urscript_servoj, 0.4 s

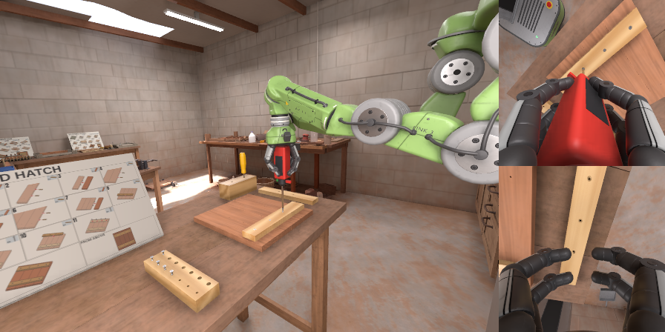R joints 5 16 73 15 133 130 -143, 597 -245 109, 0 0 -100, 0 -100 0, 24, tips 18 -20 130, 18 20 131, -18 20 131, -18 -20 131. L joints -22 13 82 19 118 152 -9, 536 8 182, -1 -3 -100, 85 53 -2, 18, tips 20 16 144, 18 -18 145, -18 -17 145, -18 17 145. Torso joints 686. Base. Camera 288 699 364, 46 -86 -21, -89 -46 -6
servoj([0.0901, 0.2729, 1.2724, 0.2672, 2.3186, 2.2759, -2.4904]) # right
rq_move(207) # right
set_thumb([0.018, -0.020, 0.130]) # right
set_index([0.018, 0.020, 0.131]) # right
set_middle([-0.018, 0.020, 0.131]) # right
set_ring([-0.018, -0.020, 0.131]) # right
servoj([-0.3770, 0.2248, 1.4354, 0.3379, 2.0620, 2.6598, -0.1644]) # left
rq_move(219) # left
set_thumb([0.020, 0.016, 0.144]) # left
set_index([0.018, -0.018, 0.145]) # left
set_middle([-0.018, -0.017, 0.145]) # left
set_ring([-0.018, 0.017, 0.145]) # left
set_torso([0.686])
set_base([0.000, 0.000, 0.0000])

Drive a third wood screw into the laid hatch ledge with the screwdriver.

servoj([0.0905, 0.2577, 1.2912, 0.2700, 2.3145, 2.2823, -2.4949]) # right
rq_move(206) # right
set_thumb([0.018, -0.020, 0.131]) # right
servoj([-0.3843, 0.2372, 1.4594, 0.3011, 2.0367, 2.6840, -0.1855]) # left
rq_move(249) # left
set_thumb([0.018, -0.014, 0.127]) # left
set_index([0.017, 0.026, 0.117]) # left
set_middle([-0.019, 0.026, 0.116]) # left
set_ring([-0.019, -0.024, 0.118]) # left
set_base([0.000, 0.000, 0.0005])
